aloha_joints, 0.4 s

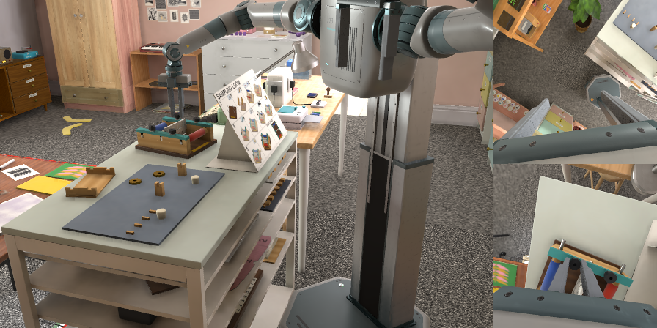R joints 13 88 -35 85 -90 68 127, 418 -720 108, 0 0 -100, -76 65 0, 27. L joints 120 76 -82 123 -61 116 -125, 384 419 496, 0 0 -100, 0 -100 0, 128. Torso joints 855. Base. Camera 1022 1210 698, -40 -84 -38, -90 44 -2
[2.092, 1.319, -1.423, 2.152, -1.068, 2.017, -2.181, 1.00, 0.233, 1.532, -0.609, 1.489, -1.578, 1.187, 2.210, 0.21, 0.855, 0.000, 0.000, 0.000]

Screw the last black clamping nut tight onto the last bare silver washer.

[2.092, 1.319, -1.423, 2.152, -1.068, 2.017, -2.181, 1.00, 0.232, 1.531, -0.607, 1.482, -1.566, 1.191, 2.753, 0.00, 0.855, 0.000, 0.000, 0.000]
